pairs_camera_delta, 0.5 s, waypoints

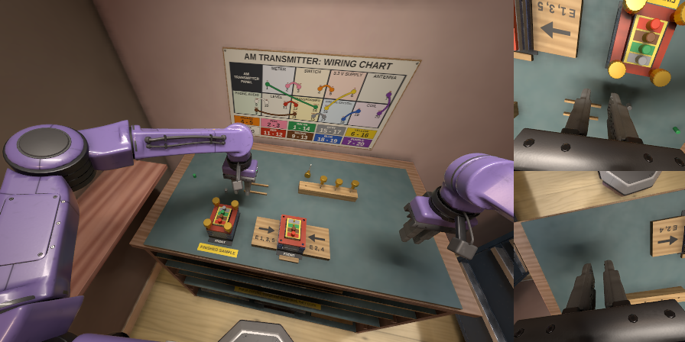R 367 154 483, 0 67 75, -98 -13 13, 17. L -47 60 664, 1 67 74, -98 -13 13, 27. Base. Head 5 48. Camera 663, 0 -67 -74

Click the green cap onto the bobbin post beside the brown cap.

R: position x=+0 y=+0 z=+0 | L: position x=-170 y=-61 z=+119 rotation rx=+0.4 ry=-0.1 rz=+0.2 grip=+5 | base forward=+0 left=+0 turn_left=+0.0
